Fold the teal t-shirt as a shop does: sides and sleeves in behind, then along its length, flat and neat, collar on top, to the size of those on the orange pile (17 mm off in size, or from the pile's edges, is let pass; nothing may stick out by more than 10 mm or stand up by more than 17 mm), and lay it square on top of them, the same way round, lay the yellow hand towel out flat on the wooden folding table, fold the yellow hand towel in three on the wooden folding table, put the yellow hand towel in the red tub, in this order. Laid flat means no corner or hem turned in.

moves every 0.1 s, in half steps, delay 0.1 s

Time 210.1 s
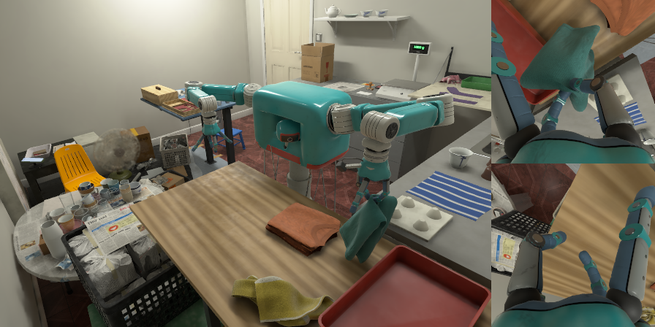C528 R451657586500600500542500409029t500478624i590500614m500521623r404500609e424605654 L579634431500600500430499571001t500503620i598500607m500489620r402500606e637588475

L508508494498500500500
L504510498
L502512502498500498500
L500514502498500498500
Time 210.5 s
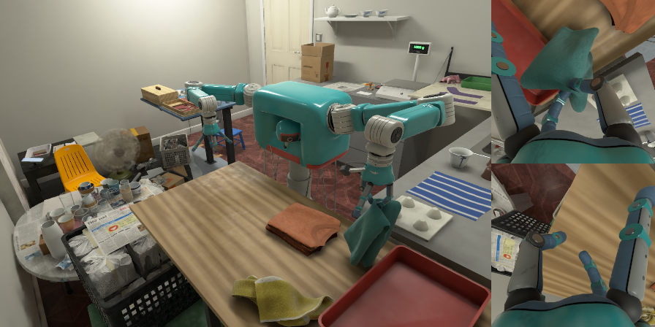C528 R451657586500600500542500409029t500478624i590500614m500521623r404500609e424605654 L580637430500600500430500571001t500503620i598500607m500489620r402500606e637588475

L498514504498500498500
L496512506498500498500
L494510506498500498500
L494508506498500498500
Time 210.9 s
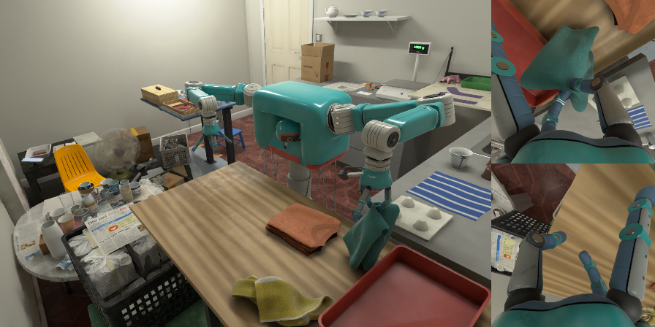C528 R451657586500600500542500409029t500478624i590500614m500521623r404500609e424605654 L579640430502600498430502571001t500503620i598500607m500489620r402500606e637588475

hold
hold
hold
hold
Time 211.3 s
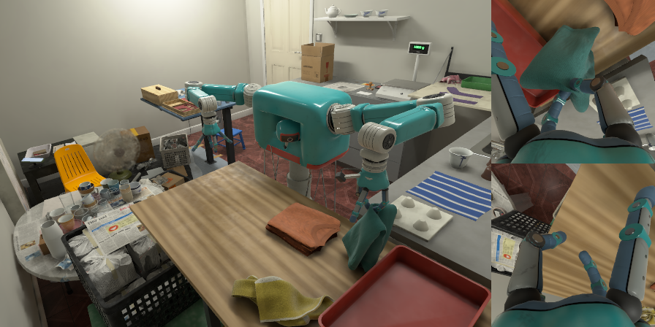C528 R451657586500600500542500409029t500478624i590500614m500521623r404500609e424605654 L579641431502600497430503571001t500503620i598500607m500489620r402500606e637588475

hold
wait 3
L494502508
L488506514498500498500
L482508520496500496500
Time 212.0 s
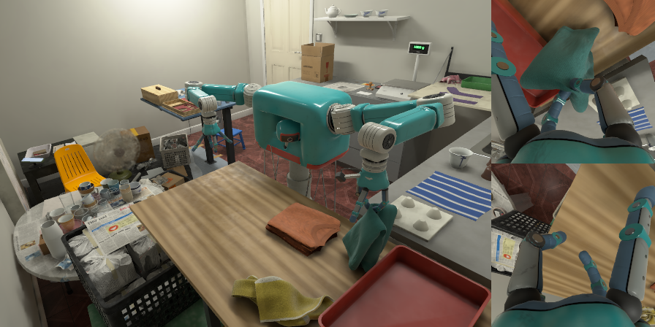C528 R451657586500600500542500409029t500478624i590500614m500521623r404500609e424605654 L578642431502600497429503571001t500503620i598500607m500489620r402500606e637588475

L478508522496500496500
L477508527496500496500
L475508529496500496500
L473508529496500496500
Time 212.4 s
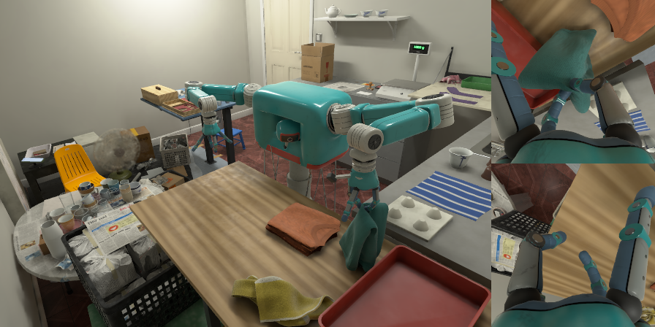C528 R451657586500600500542500409029t500478624i590500614m500521623r404500609e424605654 L573644437506600494430508571001t500503620i598500607m500489620r402500606e635588473

L473508529496500496500
L475508527494500494500
L479506524
L482504520496500496500
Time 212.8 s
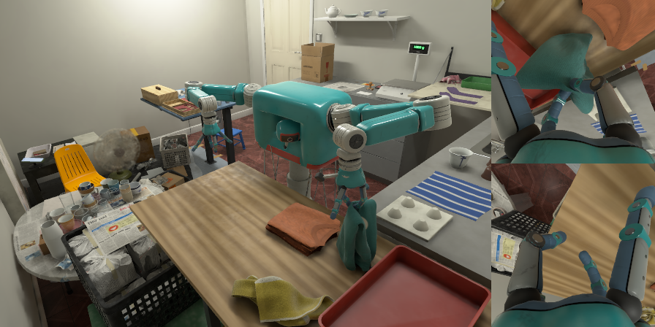C528 R451657586500600500542500409029t500478624i590500614m500521623r404500609e424605654 L568646442509599491430513570001t500503619i598500607m500488620r402500606e632588471

L486502516
L492500510
hold
L500498502
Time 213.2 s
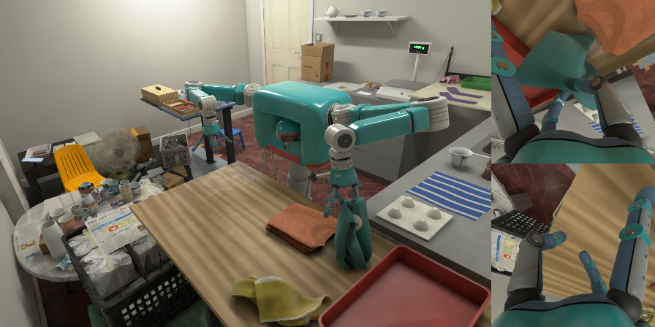C528 R451657586500600500542500409029t500478624i590500614m500521623r404500609e424605654 L565647445511599489430515570001t500503619i598500607m500488621r402500606e630588470

hold
hold
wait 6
L500496502
L494496508498500498500
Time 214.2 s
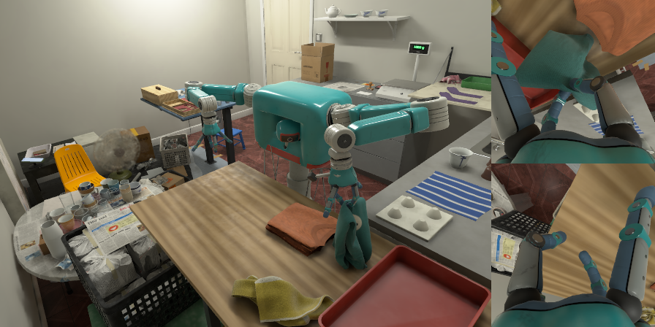C528 R451657586500600500542500409029t500478624i590500614m500521623r404500609e424605654 L565647445510599489430515570001t500503619i598500607m500488621r402500606e629588470

L486498514
L480500520496500496500
L478500522496500496500
L475500525496500496500
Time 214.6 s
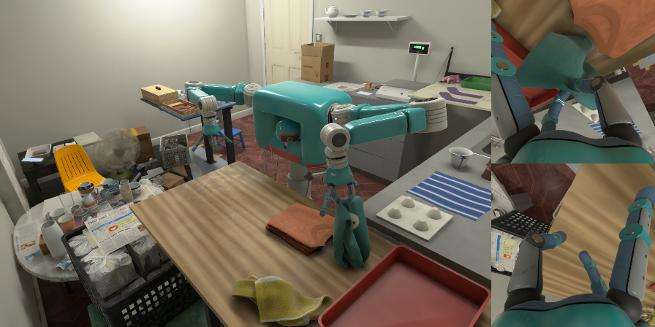C528 R451657586500600500542500409029t500478624i590500614m500521623r404500609e424605654 L561648448513598487430518570001t500503619i598500607m500488621r402500606e626589467

L473500527496500496500
L471502531496500494500
L471504531496500494500
L471506531494502494500
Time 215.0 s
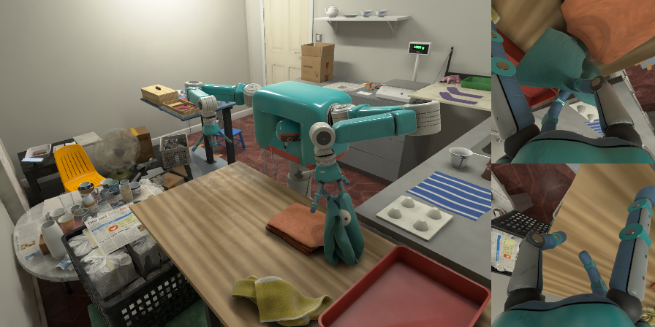C528 R451657586500600500542500409029t500478624i590500614m500521623r404500609e424605654 L555649454516597484431523569001t500503619i598500607m500488621r402500606e618589463

L471508533494502494500e454498483
L471510533494500494500
L469512531492500492500
L471516531492500492500
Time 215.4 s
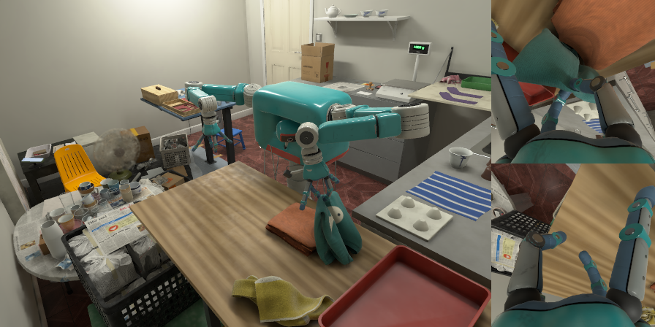C528 R451657586500600500542500409029t500478624i590500614m500521623r404500609e424605654 L549651461521596479433529568001t500502619i598500607m500488621r402500606e607589459

L473518531492500492500
L475518527492500492500
L477518527494500492500
L479518524494500494500
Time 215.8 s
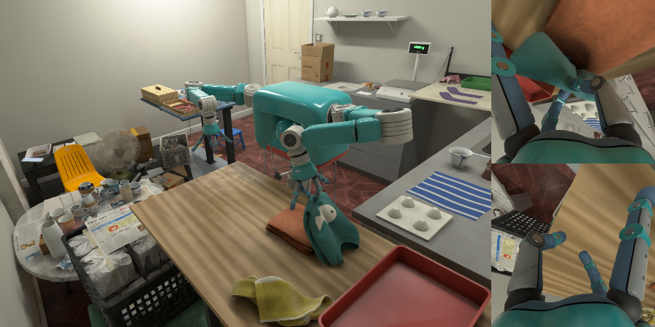C528 R451657586500600500542500409029t500478624i590500614m500521623r404500609e424605654 L543655466526593474435536566001t500502619i598500607m500488621r402500606e597591457

L480520520494500494500
L482520518494500494500
L484518518494500496500
L486516516496500496500
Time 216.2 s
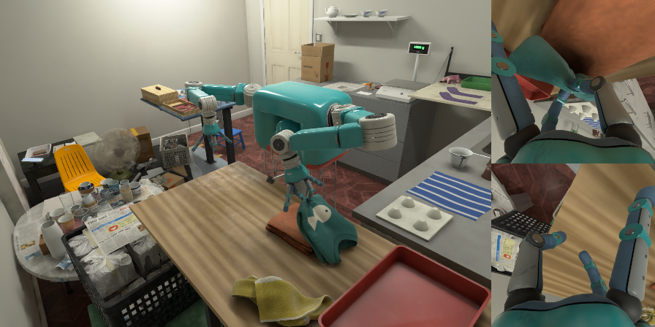C528 R451657586500600500542500409029t500478624i590500614m500521623r404500609e424605654 L538660471531590470437543564001t500502619i598500607m500488621r402500606e584594455

L490514512496500496500
hold
hold
hold
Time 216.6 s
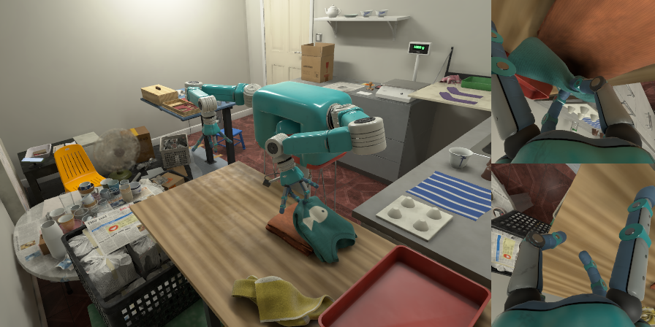C528 R451657586500600500542500409029t500478624i590500614m500521623r404500609e424605654 L536663473533589468438546563001t500502619i598500607m500488621r402500606e580596455

hold
L500498502
hold
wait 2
L496502506
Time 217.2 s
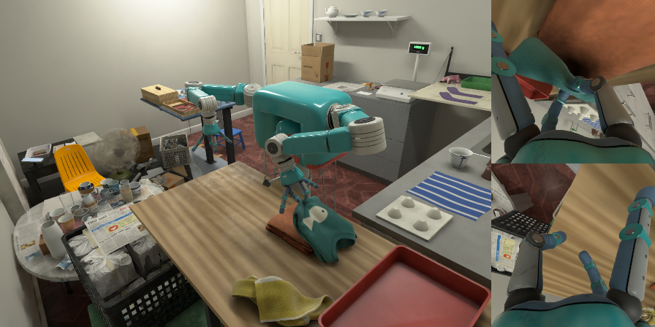C528 R451657586500600500542500409029t500478624i590500614m500521623r404500609e424605654 L536663473532589468437546563001t500502619i598500607m500488621r402500606e580596455

L492506510498500498500
L488512514496500496500e468502503
L486516516496500496500
L484516518494500496500
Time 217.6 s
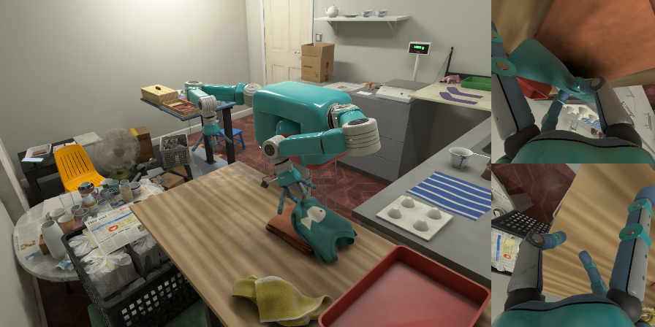C528 R451657586500600500542500409029t500478624i590500614m500521623r404500609e424605654 L534665475534588466438548562001t500502619i598500607m500488621r402500606e576597456

L484520518494500496500e454508509
L482522518496500496500e448498515
L482522518496500494500
L482522518494500494500
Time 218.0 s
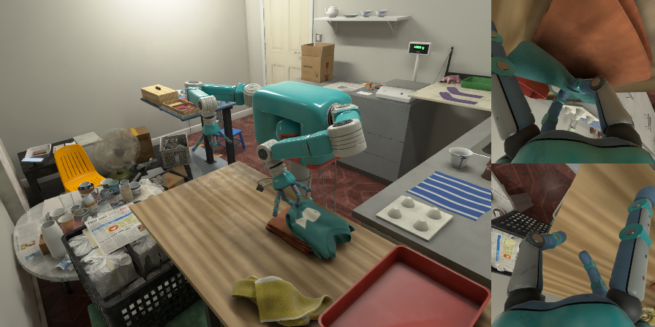C528 R451657586500600500542500409029t500478624i590500614m500521623r404500609e424605654 L530671479538585463440553560001t500502619i598500607m500488621r402500606e564598458

L484522518494500496500
L486520516496500496500e460512515
L488520514496500496500e466504513
L490516512e466500517
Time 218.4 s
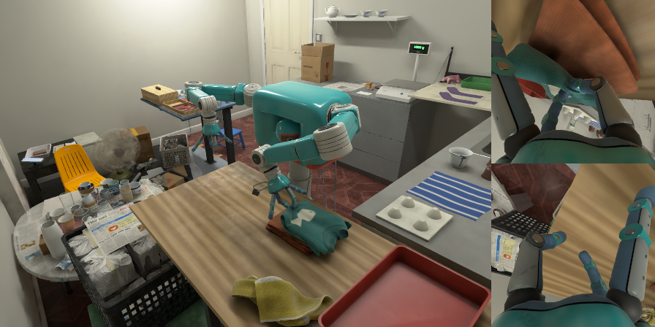C528 R451657586500600500542500409029t500478624i590500614m500521623r404500609e424605654 L527676483541582459442557558001t500502619i598500607m500488621r402500606e556601461

L492512510498500498500e474498513
hold
L500500502
hold
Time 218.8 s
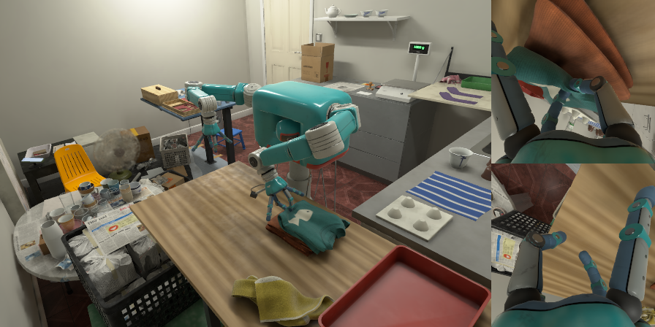C528 R451657586500600500542500409029t500478624i590500614m500521623r404500609e424605654 L526678484542581459443559557001t500502619i598500607m500488621r402500606e552601463

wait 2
L500498502
L498500504498500498500
L496504506
L492508508496502496500
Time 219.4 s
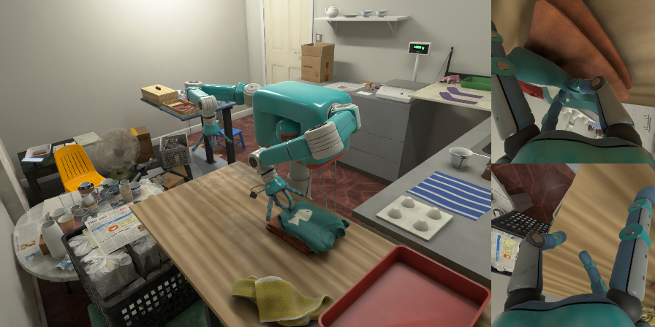C528 R451657586500600500542500409029t500478624i590500614m500521623r404500609e424605654 L526679484542581458443559557001t500502619i598500607m500488621r402500606e552601463

L490510510496502496500
L490510512496500496500e474506515
L490508512496500496500e468500521
L488506514494500494500e466494523
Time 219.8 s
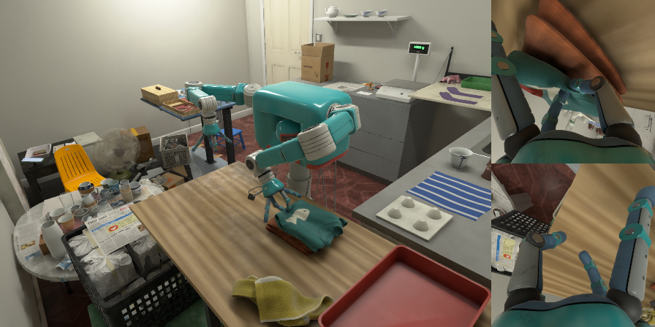C528 R451658586500600500542500409029t500478624i590500614m500521623r404500609e424605654 L524681486544578456445563555001t500502619i598500607m500488621r402500606e547603466

L486504514494500494500e463498527
L486504516494500494500
L486502516496500496500t500486489
L488504514496500496500t500487490
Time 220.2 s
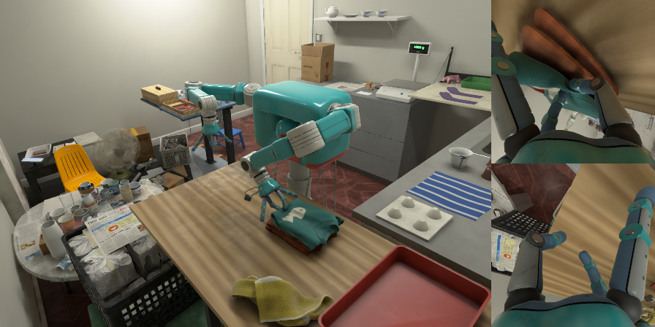C528 R451657586500600500542500409029t500478624i590500614m500521623r404500609e424605654 L520682489548573452448568552001t500501619i598500607m500487621r402500606e538603472

L488504512496500496500t500483487m500513493e474498523
L490502512496500496500e475490525
L490500510m500513494e480490520
L494498506
